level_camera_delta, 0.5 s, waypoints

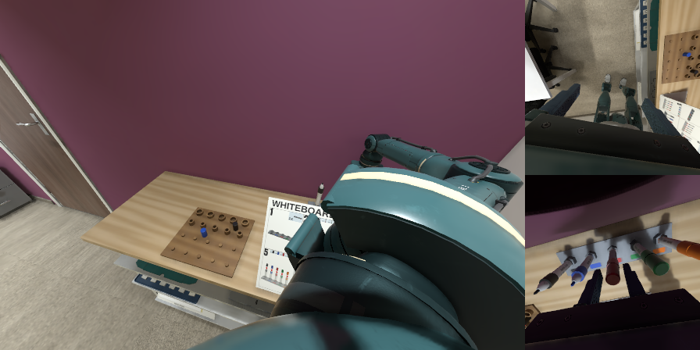R 391 472 547, 0 100 0, 95 0 -30, 37. L -372 188 26, 0 100 0, 61 0 79, 110. Base. Head -52 36. Camera 631, 0 59 81, 100 0 0

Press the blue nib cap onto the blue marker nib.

R494446500500500501500 L500500500 B500500500
